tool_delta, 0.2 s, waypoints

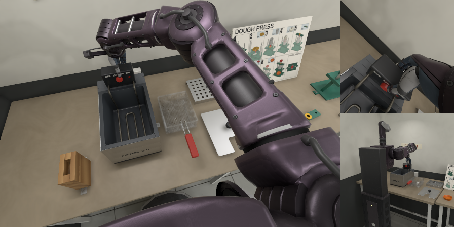R -206 449 480, 2 99 -13, -34 13 93, 44, tips 13 11 105, 18 68 106, 3 67 106, -11 66 102, -23 74 92. Base. Head -16 58. Camera 674, 0 85 53, 100 0 0

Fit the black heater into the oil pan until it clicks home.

R501496476501500500506t500496499i500504499m500504499r500504500l500504498
